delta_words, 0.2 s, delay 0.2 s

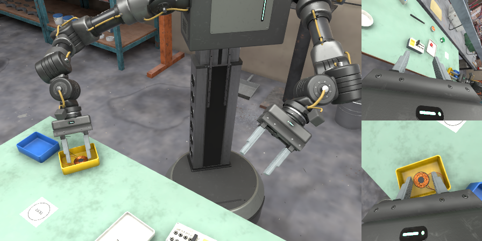R -313 694 721, 19 79 -58, -95 0 -30, 49. L 171 516 525, -66 54 -53, -75 -50 43, 60. Camera 715, 0 61 79, 100 0 0

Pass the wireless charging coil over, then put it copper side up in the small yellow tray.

R up 20 away 1 tipaway 0 open 3 L right 0 tipaway 0
